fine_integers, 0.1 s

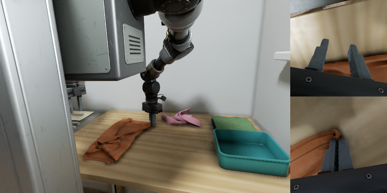R 557 -78 15, 0 0 -100, -45 -89 0, 3. L 369 270 143, 0 0 -100, 91 -42 0, 36. Base. Camera -300 -298 388, 93 28 -24, 28 -96 -5
55679,-7824,1464,30570,-7212,53,337,36871,27023,14275,-26496,-16863,-17,3560,0,0,0

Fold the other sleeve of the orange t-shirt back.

56046,-7833,1547,30625,-6803,175,0,36918,27020,14258,-26493,-16862,-9,3560,1,0,0
